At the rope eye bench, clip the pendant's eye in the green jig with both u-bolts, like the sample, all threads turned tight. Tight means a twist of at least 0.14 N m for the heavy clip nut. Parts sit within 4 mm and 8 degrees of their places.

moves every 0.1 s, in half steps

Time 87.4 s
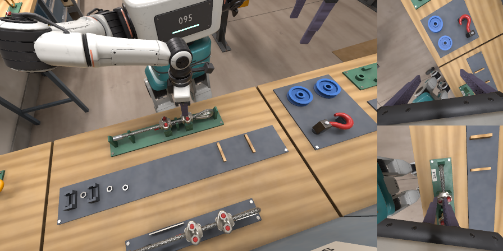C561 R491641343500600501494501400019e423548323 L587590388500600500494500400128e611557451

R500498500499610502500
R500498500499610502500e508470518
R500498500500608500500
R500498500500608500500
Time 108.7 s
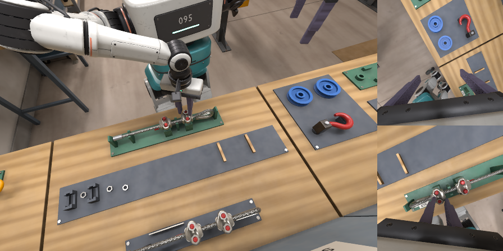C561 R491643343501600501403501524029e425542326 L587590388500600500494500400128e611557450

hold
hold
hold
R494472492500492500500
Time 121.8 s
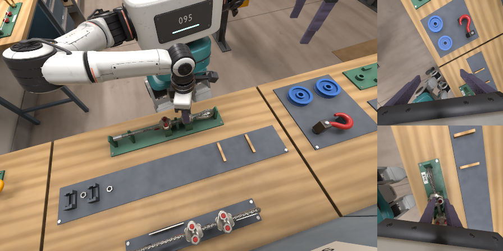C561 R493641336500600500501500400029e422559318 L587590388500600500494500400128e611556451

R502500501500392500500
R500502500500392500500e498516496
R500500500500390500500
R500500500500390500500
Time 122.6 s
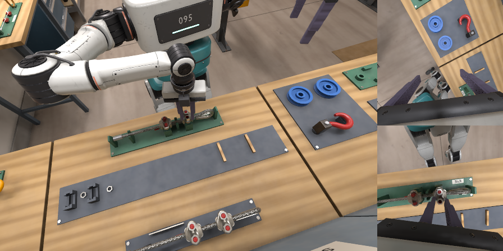C561 R493641336501600500599499512029e421567316 L587590388500600500494500400128e611557451

R500502500500392500500e504510498
R500500500499400502484
R500500500499438502500
R500500500500478500500
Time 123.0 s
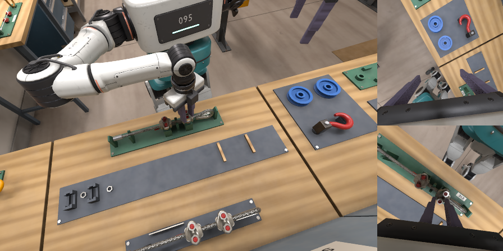C561 R493641336500600500570500572029e421569316 L587590388500600500494500400128e611557451

hold
hold
hold
R500500500500508500500
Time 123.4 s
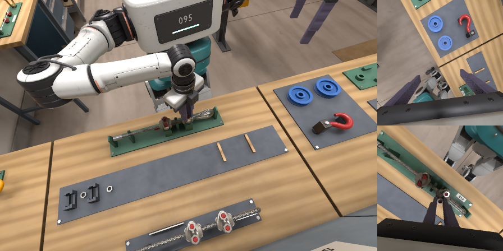C561 R493641336500600500569500572019e421569316 L587590388500600500494500400128e611557451

R500500500500546500500
R500500500500588500500e500486503
R500500500500606500500
R500500500500608500500
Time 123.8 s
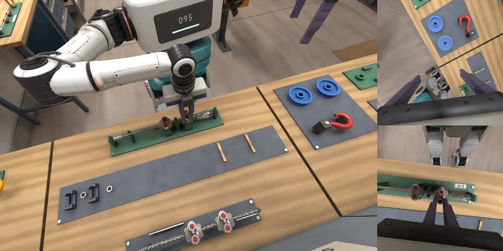C561 R493641336500600500599500515019e421567316 L587590388500600500494500400128e611556451

R500500500500610500500e502484504
R500500500500610500500
R500500500500608500500
R500500500500608500500e502484504
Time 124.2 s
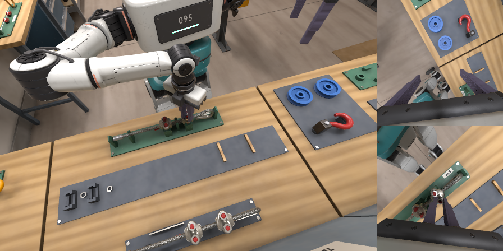C561 R493641336500600500584500445019e421564317 L587590388500600500494500400128e611556451

R500500500500610500500
R500498500500610500500
R500498500500610500500e500482506
R499498502500608500500
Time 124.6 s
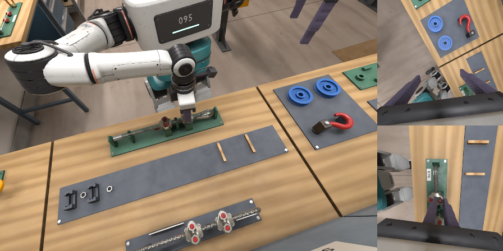C561 R493641336500600500505500400019e422560318 L587590388500600500494500400128e611557451

R499498502500608500500
R499498502500610500500e503478508
R500498500500610500500
R500498500500608500500
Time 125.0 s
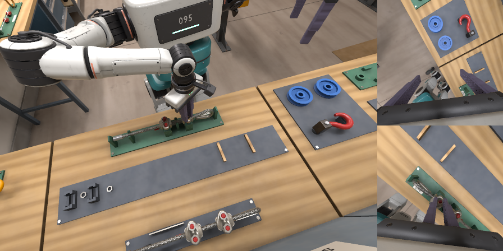C561 R493641336500600499429499430019e422556319 L587590388500600500494500400128e611557450

R500498500500608500500e503478508
R500498500500610500500
R500498500500610500500
R500498500500602500510
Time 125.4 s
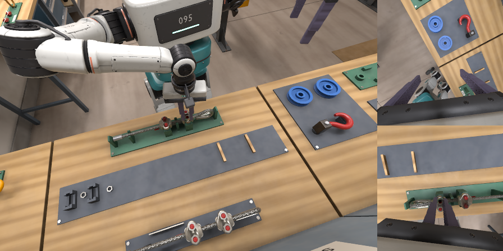C561 R493641336500600500400500505019e423552321 L587590388500600500494500400128e611556450

R500498500500562500500
R500498500500520500500
hold
R500498500500500500500
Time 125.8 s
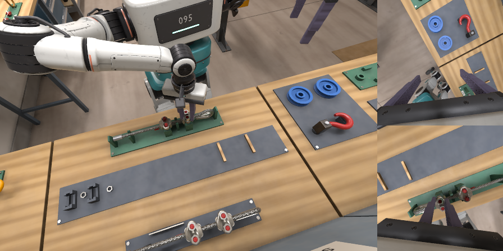C561 R493641336500600500403500523029e423551322 L587590388500600500494500400128e611557450

Re503494503
R500500500500492500500
R500500500500454500500
R500500500500412500500
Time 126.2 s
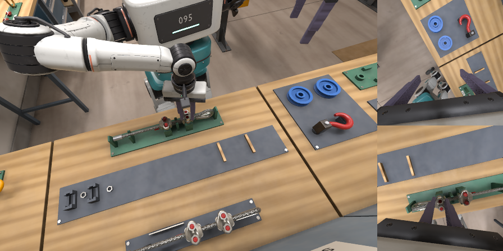C561 R493641336500600500400500508029e423551321 L587590388500600500494500400128e611556451

R500500500500394500500
R500500500500392500500e498518493
R499500502500390500500
R500500500500390500500
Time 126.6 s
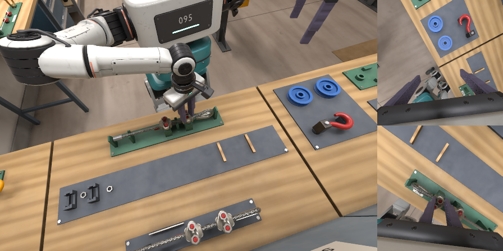C561 R493641336500600500427500432029e422555320 L587590388500600500494500400128e611557451

R500500500500392500500
R500500500500392500500e498514496
R500500500500390500500
R500500500500390500500
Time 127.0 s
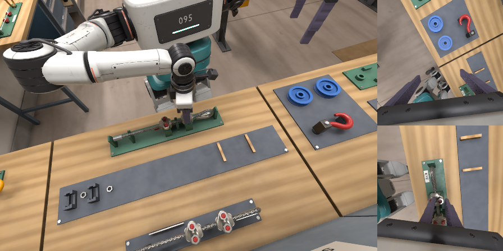C561 R493641336500600500512500401029e421560318 L587590388500600500494500400128e611557450

R500500500500392500500
R500500500500392500500e503512497
R500500500500392500500
R500500500500390500500
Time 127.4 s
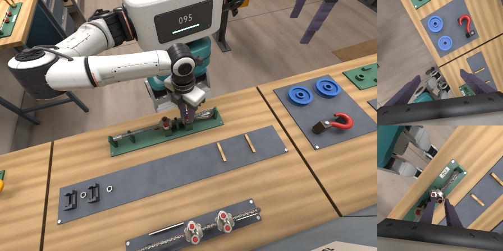C561 R493641336501600500581500442029e421563317 L587590388500600500494500400128e611556450

R500500500500390500500
R500500500500392500500e504510498
R500502500500392500500
R500502500500390500500
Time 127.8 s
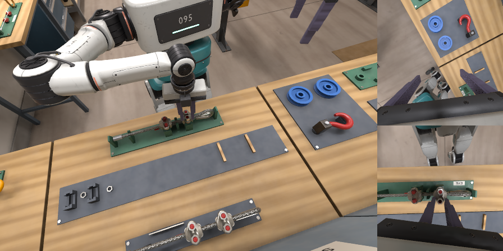C561 R493641336501600500599499512029e421567316 L587590388500600500494500400128e611557451

R500502500500390500500e504510498
R500500500499400502484
R500500500500438500500
R500500500500478500500
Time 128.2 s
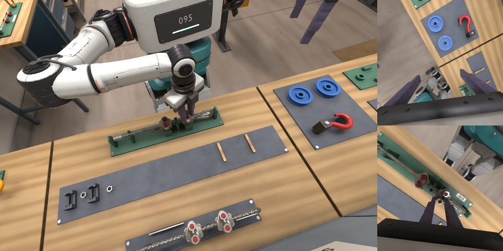C561 R493641336500600501569499572029e421569316 L588590388500600500494500400128e611557451

R500500500
hold
hold
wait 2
R500500500500546500500
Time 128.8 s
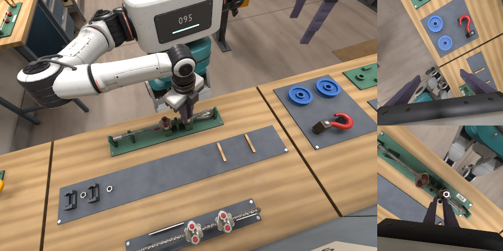C561 R493641336500600500572500569019e421569316 L587590388500600500494500400128e611557450

R500500500500594500500
R500500500500608500500e497484503
R500500500500608500500
R500500500500610500500
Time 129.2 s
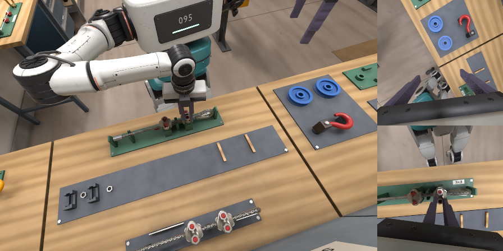C561 R493641336500600500600500505019e421566316 L587590388500600500494500400128e611556451

R500500500500610500500e502484504
R500500500500608500500
R500500500500608500500
R500500500500610500500
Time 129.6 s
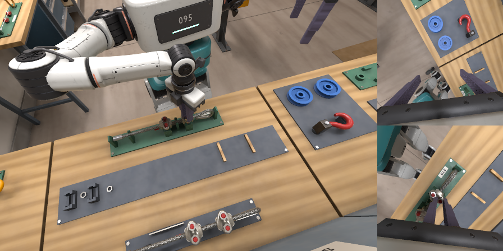C561 R493641336500600500563500422019e421563317 L587590388500600500494500400128e611556451

R500500500500610500500e500480506
R500500500500608500500
R500498500500608500500
R500498500500610500500e505480507
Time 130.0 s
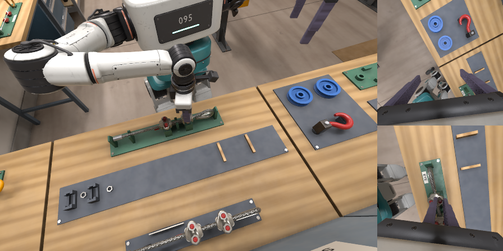C561 R493641336500600500495500400019e422560318 L587590388500600500494500400128e611557451

R499498502500610500500
R499498502500608500500
R500498500500608500500
R500498500500610500500e505476510
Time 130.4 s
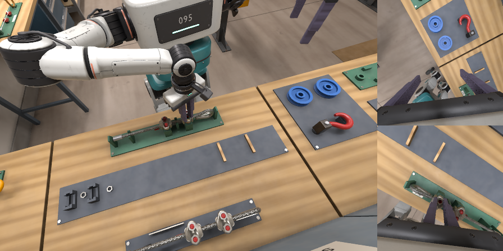C561 R493641336500600500416500446019e422556319 L587590388500600500494500400128e611556451

R500498500500610500500
R500498500500610500500
R500498500500602500510
R500498500500562500500
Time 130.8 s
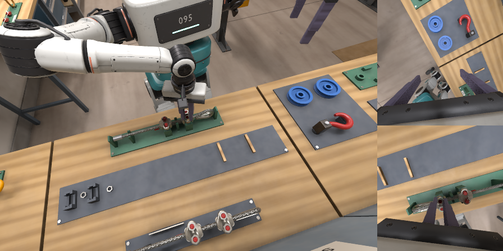C561 R493641336500600500402500519019e423552321 L587590388500600500494500400128e611556451

hold
hold
R500498500500500500500
hold
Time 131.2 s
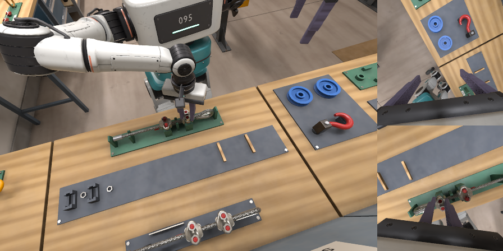C561 R493641336500600500403500523029e423551321 L587590388500600500494500400128e611556451

R500500500500492500500e503494503
R500500500500454500500
R500498500500412500500
R499500502500394500500
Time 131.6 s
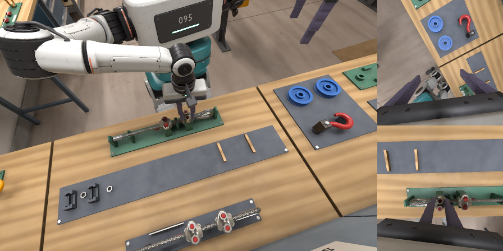C561 R493641336500600500402500478029e423552321 L587590388500600500494500400128e611556451

R500500500500392500500
R500500500499392502500e500516494
R500500500500390500500
R500500500500390500500
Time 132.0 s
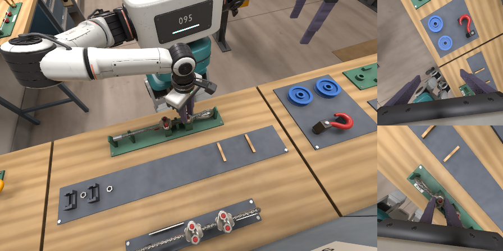C561 R493641336500600500442500418029e422557319 L588590388500600500494500400128e611557450

R500500500500392500500e500514494
R500500500500392500500
R500500500500390500500
R500500500500390500500
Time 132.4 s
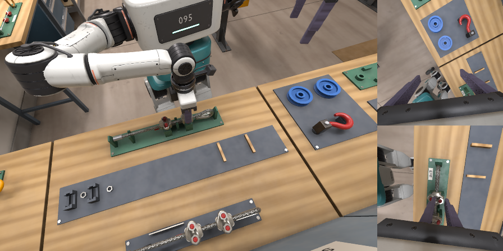C561 R493641336500600500532500405029e421561318 L587590388500600500494500400128e611556451

R500500500500392500500e500512497
R500500500500392500500
R500500500500392500500
R500502500500390500500
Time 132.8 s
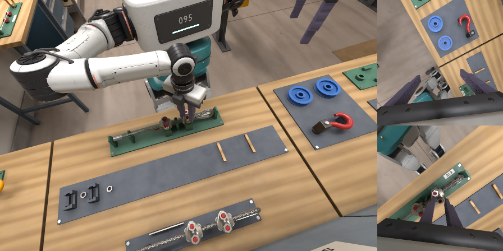C561 R493641336501600500592499460029e421565317 L587590388500600500494500400128e611557451

R500502500500390500500e504510498
R500502500500392500500
R502502501500392500500
R500502500500390500500
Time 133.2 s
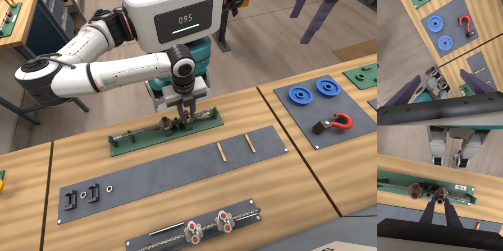C561 R493641336501600500591499542029e421568316 L587590388500600500494500400128e611556451

R500500500499398502484e503508497
R500500500500438500500
R500500500500480500500
hold
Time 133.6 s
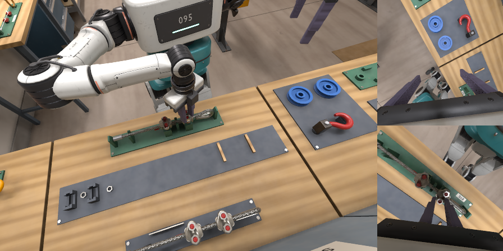C561 R493641336500600500569499573020e421569315 L587590388500600500494500400128e611556451

hold
R500500500500500500500
R500500500500506500500
R500500500500546500500
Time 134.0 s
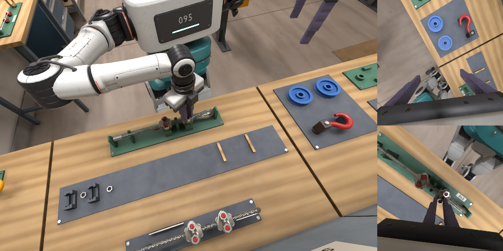C561 R493641336500600500573499568019e421569315 L587590388500600500494500400128e611556451

R500500500500588500500
R500500500500606500500e502484504
R500500500500608500500
R500500500500608500500
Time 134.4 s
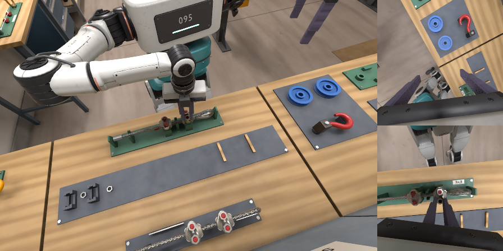C561 R493641336501600500600499495019e421567316 L587590388500600500494500400128e611556451

R500500500500610500500e502484504
R500500500500610500500
R500500500500608500500
R500500500500608500500e502482504
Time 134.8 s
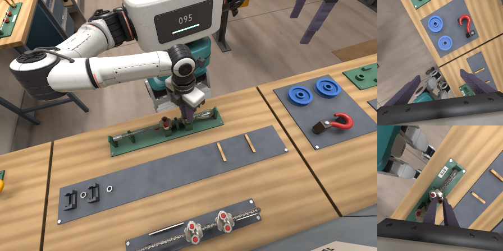C561 R493641336500600499563499422019e421564317 L587590388500600500494500400128e611557450

R500500500500610500500
R500498500500610500500
R500498500501610498500e502482507
R500498500501608498500
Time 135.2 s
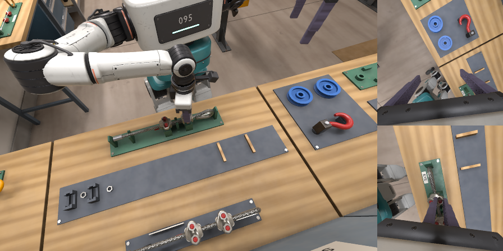C561 R493641336500600500484500401019e422560318 L587590388500600500494500400128e611556451

R499498502500608500500
R499498502500610500500
R500498500500610500500e503478508
R500498500500608500500
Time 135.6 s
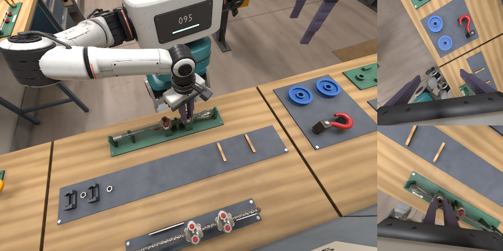C561 R493641336500600500416500446019e422556319 L587590388500600500494500400128e611557451

R500498500500608500500
R500498500500610500500
R500498500500602500510e506476511
R500498500500562500500
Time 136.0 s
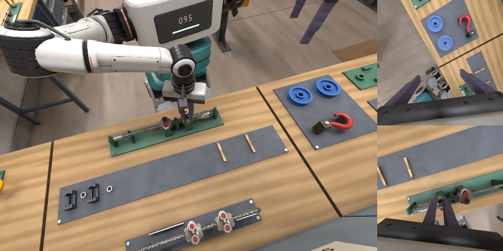C561 R493641336500600500402500519019e423552321 L587590388500600500494500400128e611557450

R502498501500522500500
hold
hold
hold
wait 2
